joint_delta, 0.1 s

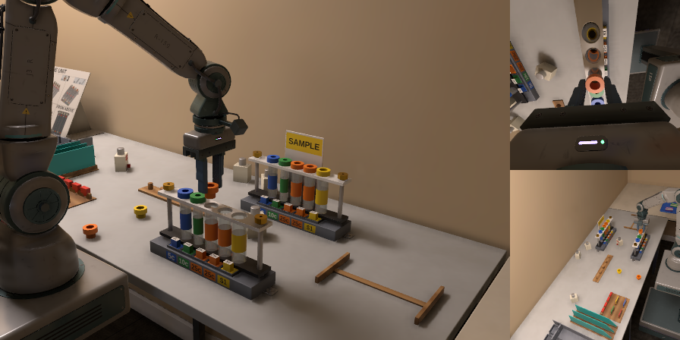R joints 7 3 -20 126 2 52 65, 379 -153 196, 0 1 -100, -100 4 0, 34. Torso joints 541. Base. Camera -361 -819 582, 76 56 -33, 60 -80 2

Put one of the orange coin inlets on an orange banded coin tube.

R504516498510505473490491 B500500500
